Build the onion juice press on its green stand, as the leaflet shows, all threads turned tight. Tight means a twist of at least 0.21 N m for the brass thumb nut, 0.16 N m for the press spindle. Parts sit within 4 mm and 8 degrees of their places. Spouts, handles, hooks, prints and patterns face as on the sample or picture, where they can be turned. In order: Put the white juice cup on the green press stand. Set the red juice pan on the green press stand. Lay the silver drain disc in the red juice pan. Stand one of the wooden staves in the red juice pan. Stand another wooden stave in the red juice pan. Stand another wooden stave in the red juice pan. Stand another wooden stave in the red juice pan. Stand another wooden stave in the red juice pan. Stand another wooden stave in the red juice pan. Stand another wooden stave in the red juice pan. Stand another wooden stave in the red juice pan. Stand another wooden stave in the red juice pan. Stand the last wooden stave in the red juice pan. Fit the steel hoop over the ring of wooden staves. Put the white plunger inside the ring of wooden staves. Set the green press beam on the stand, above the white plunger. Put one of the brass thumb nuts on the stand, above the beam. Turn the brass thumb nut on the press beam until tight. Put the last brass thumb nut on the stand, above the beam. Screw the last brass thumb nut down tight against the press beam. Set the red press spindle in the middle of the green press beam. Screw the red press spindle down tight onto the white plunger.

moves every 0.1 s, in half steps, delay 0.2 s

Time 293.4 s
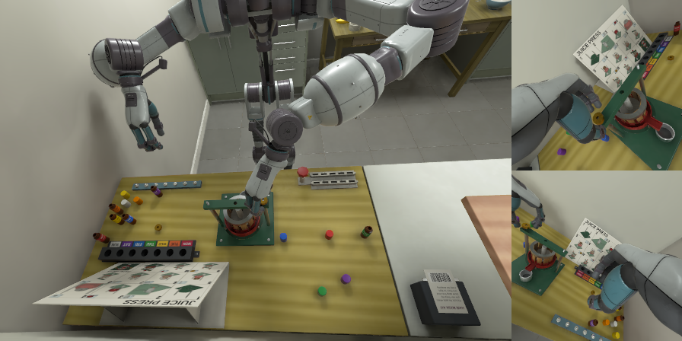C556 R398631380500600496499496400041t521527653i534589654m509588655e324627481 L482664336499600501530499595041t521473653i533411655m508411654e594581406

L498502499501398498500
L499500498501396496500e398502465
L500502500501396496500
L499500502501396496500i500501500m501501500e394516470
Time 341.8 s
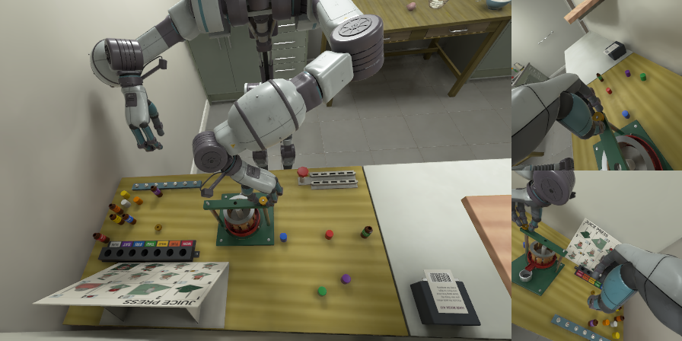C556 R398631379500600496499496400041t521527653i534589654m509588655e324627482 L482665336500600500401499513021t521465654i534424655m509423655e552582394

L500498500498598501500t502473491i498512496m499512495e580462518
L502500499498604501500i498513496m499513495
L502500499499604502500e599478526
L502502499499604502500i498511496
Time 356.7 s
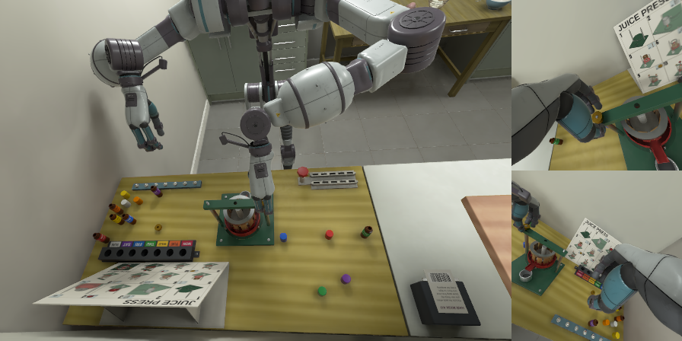C556 R398631380500600496499496400041t521527653i534589654m509588655e324627482 L482666336500600500485500599032t522469653i533417655m509416654e585587401

Lt500497500i500505500m500504500
Lt500496500i500505500m500504500
Lt500496500i500501500m500504500
Lt500501500m500504500
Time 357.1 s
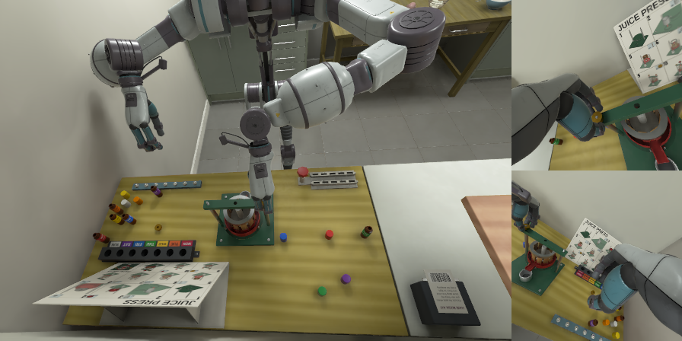C556 R398631380500600496499496400041t521527653i534589654m509588655e324627482 L482666336500600500485500599023t521466653i534423655m509422654e585587401

Lt500497499i500503499m500501499
Lt501487497i499509498m499505498
Lt502480495i498511497m499508497
hold
Li498511497m500508497
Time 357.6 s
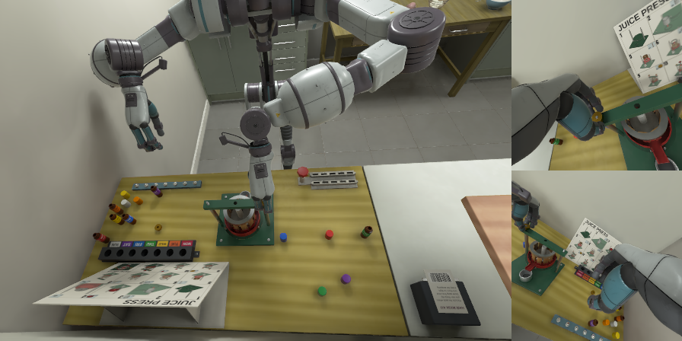C556 R398631380500600496499496400041t521527653i534589654m509588655e324627482 L482666336500600500485500599019t521464653i534425655m509424654e585587401

Lt502482495
hold
Li498511496
hold
L500500500500508500500
L500500500500518500500
L500500500500526500500
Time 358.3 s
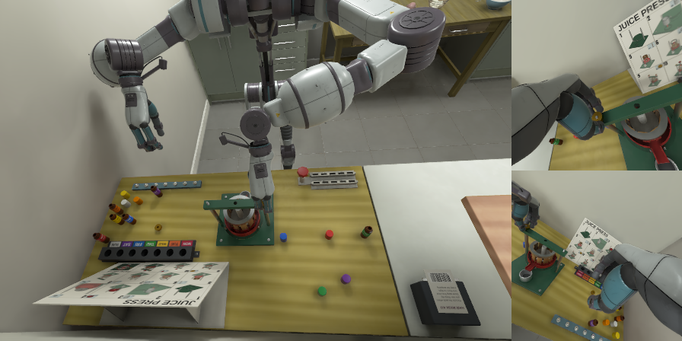C556 R398631380500600496499496400041t521527653i534589654m509588655e324627482 L482666336501600500487500599018t521464653i534425655m509425654e586587402

L500500500500532500500
L500500500500536500500e529496513
L500500500499538502500t500481495
L500500500501538502500t498478493i498512496m500508496
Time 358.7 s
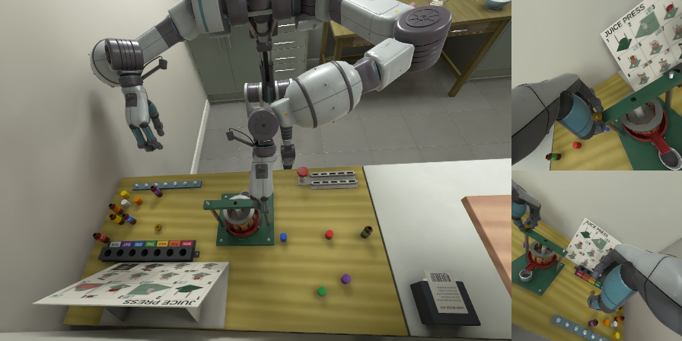C556 R398631380500600496499496400041t521527653i534589654m509588655e324627482 L482666336501600500510500600017t524463653i534426655m509426654e591587404

L500500500502538501500t497476492i498514495m500508496
L498500501500538500500t496475492m500508496e520494510
L498498501499536502500i497515495
L498498501499528502500t494476492
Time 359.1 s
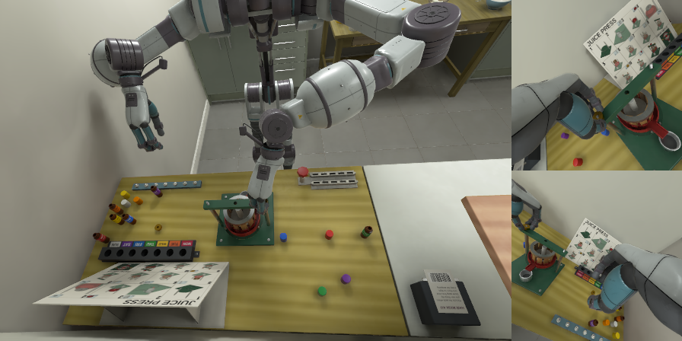C556 R398631380500600496499496400041t521527653i534589654m509588655e324627482 L482666336501600500536500593015t527462653i534425655m509428653e596587406

L496500501500520500500
L495500503500516500500t491476491m500506497
L495500503502514501500
L498500499500496500500t489476491i498517494m500505498
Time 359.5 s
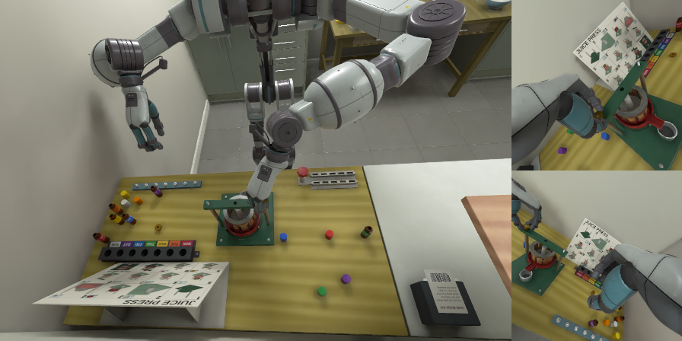C556 R398631380500600496499496400041t521527653i534589654m509588655e324627482 L483666336500600500551500586015t529462653i534424655m508429653e598587407

hold
Lt488476491
hold
L498500499
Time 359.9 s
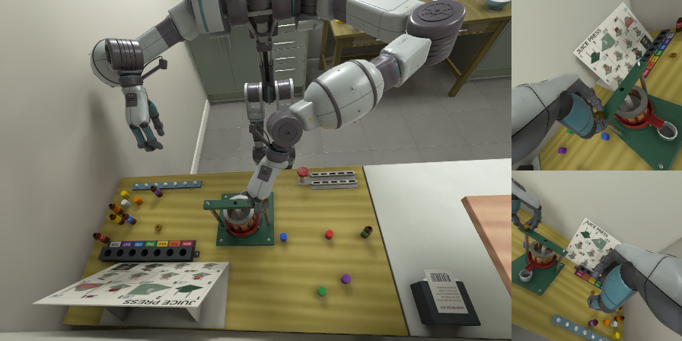C556 R398631380500600496499496400041t521527653i534589654m509588655e324627482 L483666336500600500548500588015t528462653i535425655m508429653e598587407

R499488502498500499500 L500500500500500500500t487476491i497515495
hold
hold
hold
R500488500498500501500 L500500500500500500500t487476491
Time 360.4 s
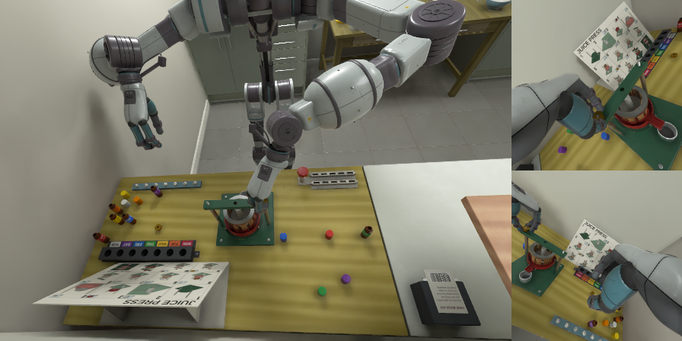C556 R398630380500600495499495400041t521527653i534589654m509588655e324627482 L483666336500600499547500588015t526462653i535424655m508428653e598587407

hold
hold
hold
Lt494484495i497512496m501504498
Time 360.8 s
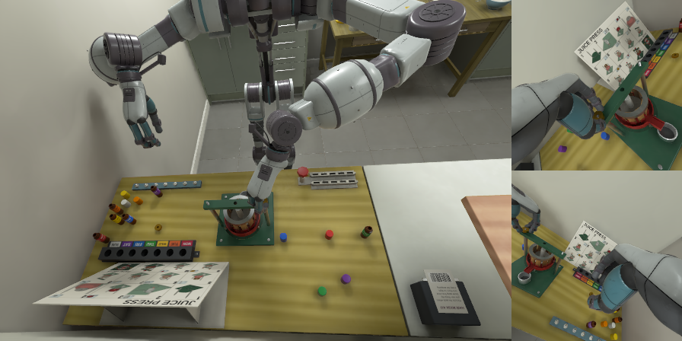C556 R398628380500600494499494400041t521527653i534589654m509588655e324626482 L483666336500600499546501589015t526462653i535424655m508428653e598587407

Lt497495499i499503499m500501500
Lt500501500i500499500m500499500
hold
Lt499500500m500499500
Lt499500500i500499500m500498500
Lt499503500i500497500m500496500
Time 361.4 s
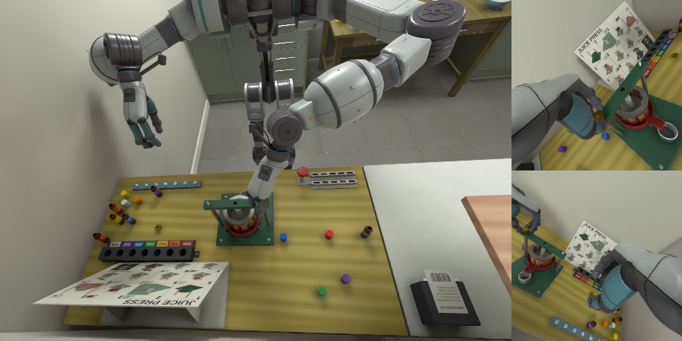C556 R398628380500600494499494400041t521527653i534589654m509588655e324626482 L483666336500600499547501588020t527465653i535422656m508427653e598587407

Lt497507499i499491499m500489500
Lt495511500i499489499m501484501
Lt496507500i499492499
Lt498502500i500497500m501495501
hold
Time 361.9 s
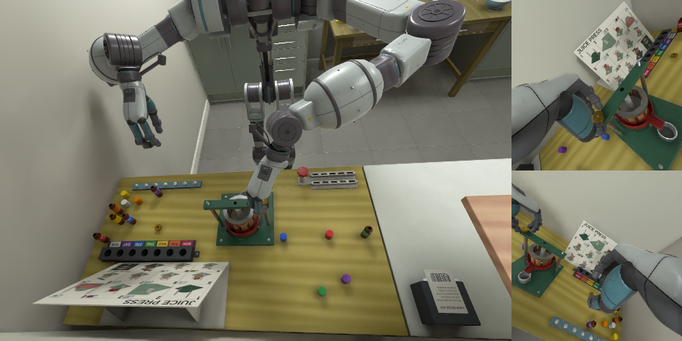C556 R398628380500600494499494400041t521527653i534589654m509588655e324626482 L483666336500600499547500588040t523473653i534412655m508413654e598587407

Li500501500
Lt499499500
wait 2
R493514489502490499500 L498466499498502499500
R484536476502478501500 L504442501t500502500i500498500m500498500
R474554463500464500500 L526434518500494500500t500505500i500494500m500495500
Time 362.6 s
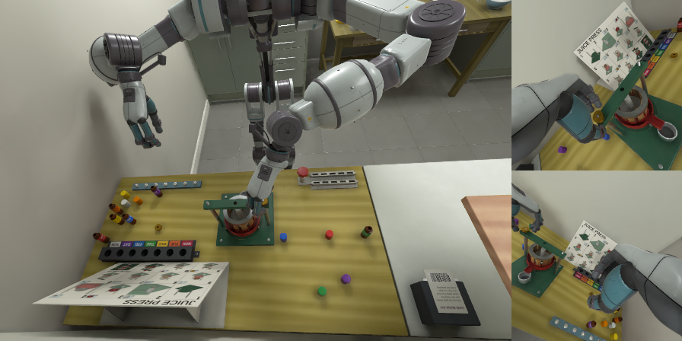C556 R397629379500600495501495400041t521527653i534589654m509588655e324626482 L483664336500600499548501588041t521473653i534412655m509411655e599586408

R464566454499454502500 L552448541500486500500t500509500i500491500m500492500e550466534
R460568446499446502500 L576454559500482500500e571468549
R459570442499442502500 L593460566502478501500m500496500e580476560
R458574439499442502500 L598468569502476501500e582484567
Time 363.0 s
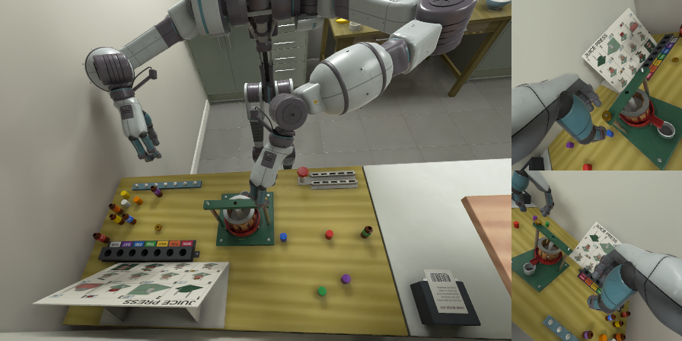C556 R391640371500600496528496404041t521527653i534589654m509588655e324629486 L490652341500600498542502591054t521479653i534404655m509405655e609579415

R457572437499442504500 L596466569502476499500e579484572
R456572439499440504500 L594466568502476499500e575486575
R456574439499440504500 L594466568502476499500e572488578
R456574439499440504500 L590470567502478499500e567494577
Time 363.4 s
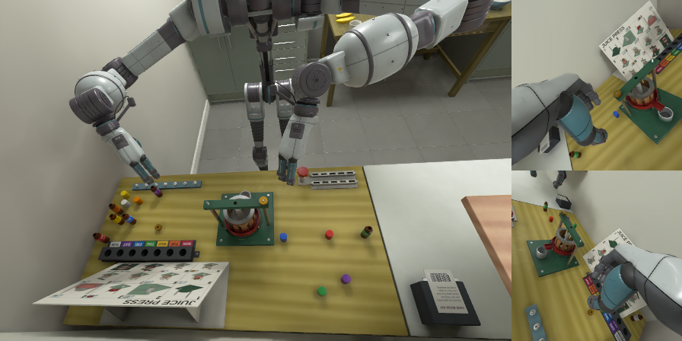C556 R382655358500600496566497425041t521527653i534589654m509588655e329637478 L511645356500600498526502597059t521482653i534402655m509402655e626576430

R458572439499440504500 L584470561502480499500e559496574
R458570439500440506500 L572474551502482499500e549498567
R458570439500442506500 L559478541502486499500e537500557
R462574445500448506500 L543486530502490499500e527500542
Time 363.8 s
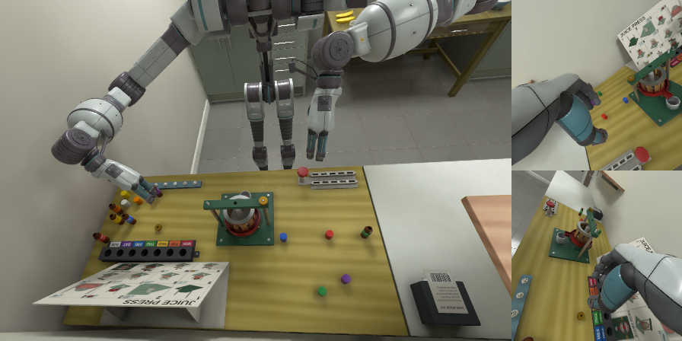C556 R372673344501600495594497466041t521527653i534589654m509588655e341644459 L531637371500600498508502600059t521482653i534402655m509402655e639576446

R470578455500458506500 L529492521502492499500
R480574471498474506500 L515496511
R490564486499490504500
R495552496
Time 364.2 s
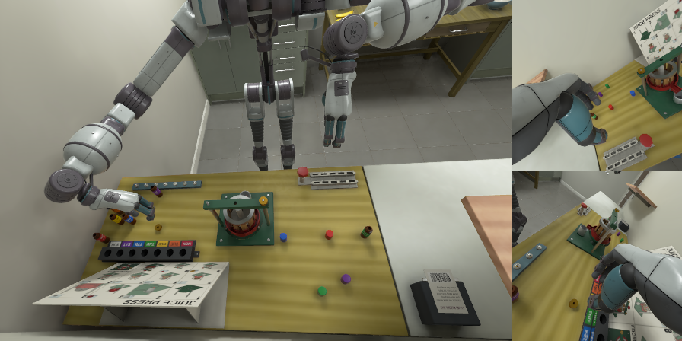C556 R366690334502600495600498497041t521527653i534589654m509588655e353643442 L538635376500600499503501600059t521482653i534402655m509402655e644576453

R498534499
R498516499
hold
hold
